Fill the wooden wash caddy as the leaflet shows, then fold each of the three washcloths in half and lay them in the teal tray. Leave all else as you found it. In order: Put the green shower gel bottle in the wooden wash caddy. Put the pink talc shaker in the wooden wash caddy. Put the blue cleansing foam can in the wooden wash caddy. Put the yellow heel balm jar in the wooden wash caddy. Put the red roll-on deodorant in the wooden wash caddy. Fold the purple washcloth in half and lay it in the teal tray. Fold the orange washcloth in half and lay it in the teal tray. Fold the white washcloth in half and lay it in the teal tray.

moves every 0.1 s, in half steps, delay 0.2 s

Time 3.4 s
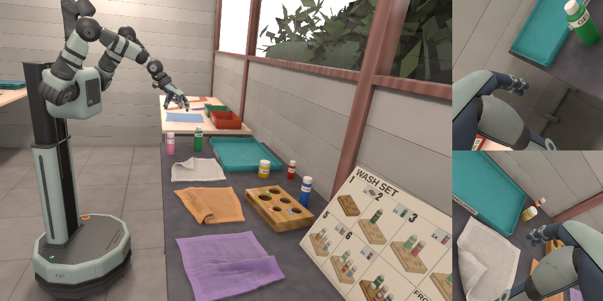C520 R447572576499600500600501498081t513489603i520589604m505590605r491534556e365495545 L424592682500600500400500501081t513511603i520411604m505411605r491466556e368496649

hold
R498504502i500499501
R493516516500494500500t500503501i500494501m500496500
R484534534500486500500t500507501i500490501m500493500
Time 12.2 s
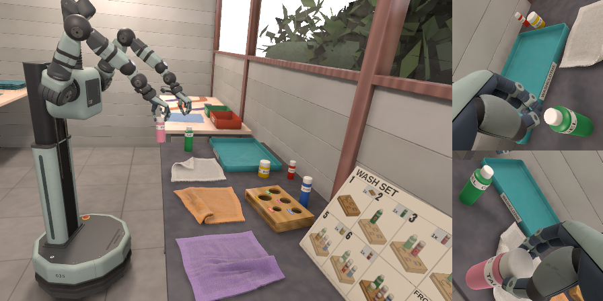C520 R429586576500600500592500540031t513514604i520559605m504558605r491536546e361495532 L448589631500600500403500525000t513462600i519456604m505457602r491465549e369498640

L498502500t500500501i500501500m500500501
R498500500 L500502502t500505500i500493500m500493500
L507508503t500509500i500489500m500489500
L513514504500498500500t500511500i500487500m500488500
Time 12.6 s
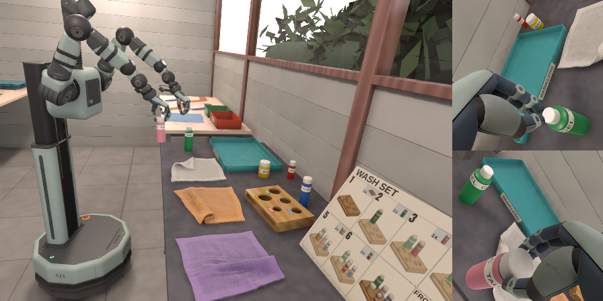C520 R429586576500600500592500540031t513514604i520559605m504558605r491536546e361494532 L447588631500600500403500526000t512468605i520456605m505455605r491466555e368497640

L520520506500496500500t500511500i500488500m500489500
L524524508500496498500t500511500i500488500m500489500
L526528509500496498500t500512500i500488500m500489500
L524528508500496500500t500510500i500491500m500491500
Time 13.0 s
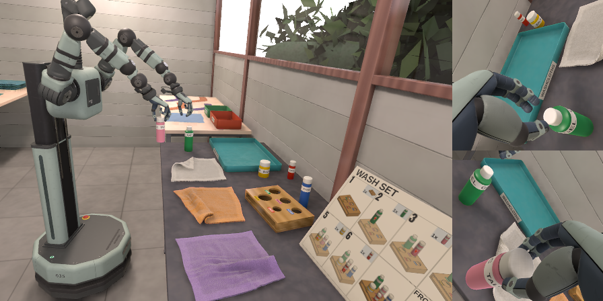C520 R429586576500600500592500540031t513514604i520559605m504558605r491536546e361494532 L451592632499600500403500524027t512480605i520441605m506440605r491467555e373501640

L522526506t500506500
L513522506500498500500
L505522503
L500518502
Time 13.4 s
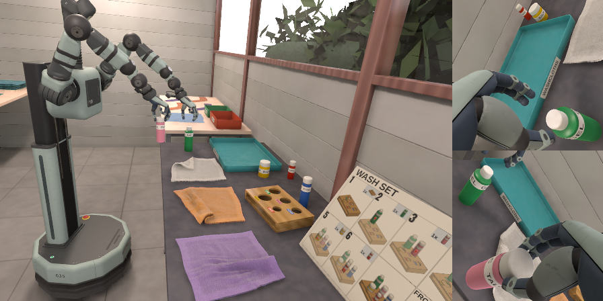C520 R429586576500600500592500540031t513514604i520559605m504558605r491536546e361494532 L456597633499600500402500522047t512491605i520431605m506430605r491467555e377504641

L500514500
hold
hold
hold
